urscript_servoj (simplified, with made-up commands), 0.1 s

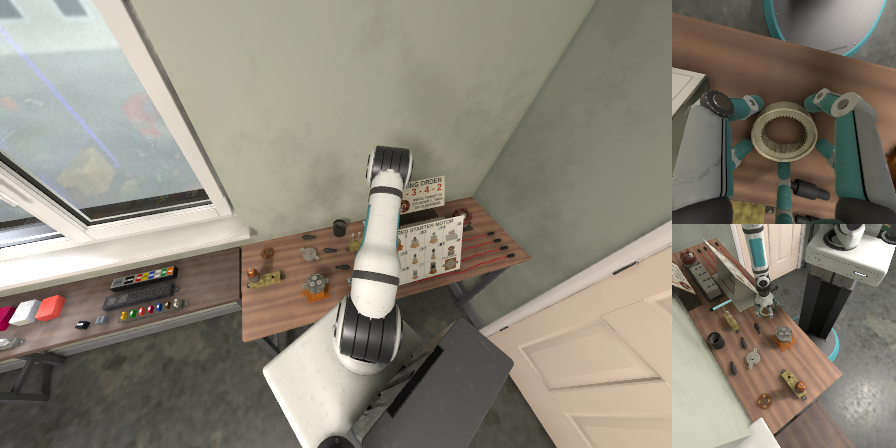R joints 52 59 124 -3 -3 -72, 273 -270 22, 0 0 -100, 92 39 0, 86, tips 0 -51 147, 48 -16 147, 30 41 147, -30 41 147, -48 -16 147. Torso joints 866. Base. Camera 1 134 1008, 49 -42 -77, -65 -76 0
servoj([0.9036, 1.0327, 2.1559, -0.0510, -0.0469, -1.2577])
rq_move(116)
set_thumb([0.000, -0.051, 0.147])
set_index([0.048, -0.016, 0.147])
set_middle([0.030, 0.041, 0.147])
set_ring([-0.030, 0.041, 0.147])
set_little([-0.048, -0.016, 0.147])
set_torso([0.866])
set_base([0.000, 0.000, 0.0000])

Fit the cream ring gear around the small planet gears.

servoj([0.9028, 1.0355, 2.1546, -0.0204, -0.0507, -1.2877])
rq_move(115)
set_index([0.049, -0.015, 0.147])
set_middle([0.031, 0.041, 0.147])
set_ring([-0.030, 0.042, 0.147])
set_little([-0.048, -0.015, 0.147])
set_base([0.000, 0.000, -0.0003])
